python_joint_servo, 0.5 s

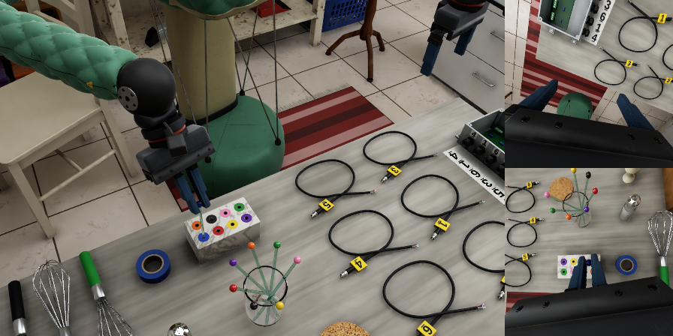R joints 104 78 -104 100 82 -61 25, 804 -616 157, 49 2 -87, 0 -100 -2, 10. L joints 94 22 -84 85 92 -98 63, 851 -19 215, 0 0 -100, 0 -100 0, 110. Torso joints 568. Camera 1211 -830 739, -52 42 -74, 63 78 0
right.servo_j([1.819, 1.367, -1.818, 1.748, 1.425, -1.066, 0.433])
right.gripper.move(0.010)
left.servo_j([1.634, 0.381, -1.462, 1.478, 1.612, -1.704, 1.103])
left.gripper.move(0.110)
torso.move(0.568)

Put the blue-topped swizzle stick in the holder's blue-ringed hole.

right.servo_j([1.819, 1.367, -1.818, 1.749, 1.425, -1.067, 0.435])
right.gripper.move(0.025)
left.servo_j([1.635, 0.382, -1.461, 1.479, 1.613, -1.704, 1.103])
